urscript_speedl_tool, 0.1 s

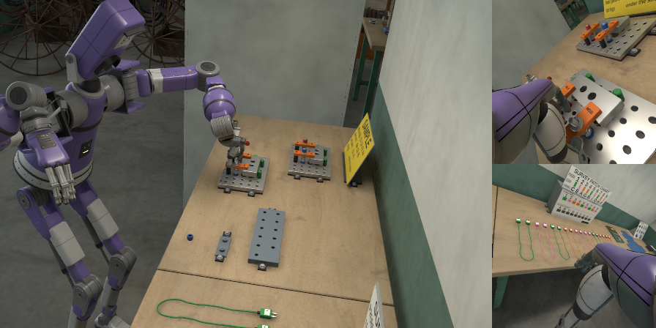R -402 636 988, 0 100 0, 64 0 -77, 96, tips 15 -12 123, 21 106 124, 4 106 125, -13 107 122. L 23 887 1607, 0 100 0, -40 0 -92, 28, tips 16 -17 107, 16 -77 107, 6 -43 74, -10 -40 66. Base. Camera 954, 3 48 88, 100 -7 0

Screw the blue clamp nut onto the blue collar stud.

speedl(in_tool([0.000, 0.000, 0.000, 0.00, 0.00, 0.00]), a=5) # right
rq_move(0) # right
set_thumb([0.000, 0.000, 0.000]) # right
set_index([0.000, 0.000, 0.000]) # right
set_middle([0.000, 0.000, 0.000]) # right
set_ring([0.000, 0.000, 0.000]) # right
speedl(in_tool([0.003, 0.001, -0.049, 0.00, 0.00, 0.00]), a=5) # left
rq_move(180) # left
set_thumb([0.000, 0.000, 0.000]) # left
set_index([0.000, 0.000, 0.000]) # left
set_middle([0.000, 0.000, 0.000]) # left
set_ring([0.000, 0.000, 0.000]) # left
set_base([0.000, 0.000, 0.00])
